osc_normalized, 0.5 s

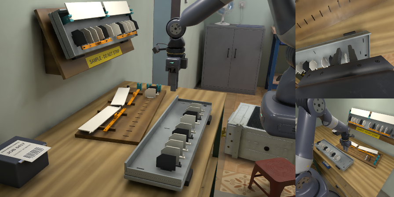R 503 78 138, -2 0 -100, 3 -100 0, 23. Base. Camera 265 1096 467, 30 -89 -34, -94 -33 2

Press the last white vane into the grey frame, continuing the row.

[0.599, -0.677, -0.018, -0.002, -0.013, 0.108, 0.57, 0.000, 0.000, 0.000]
